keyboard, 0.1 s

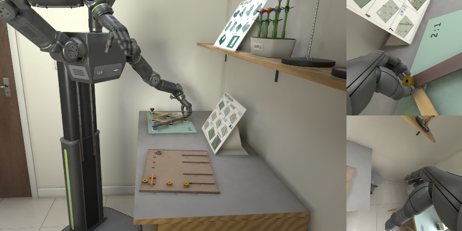R -179 75 924, 0 100 0, 87 0 -50, 81, tips 13 -10 103, 18 89 104, 3 90 105, -11 90 102, -24 88 86. L 111 595 1906, 0 100 -1, -85 0 53, 20, tips 14 -22 104, 20 -55 105, 4 -54 105, -8 -34 48, -18 -34 44. Base. Camera 657, 1 30 95, 100 -3 0

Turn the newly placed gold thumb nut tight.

L> w1 q11 z3 thumb 1 2 0 index 0 -1 0
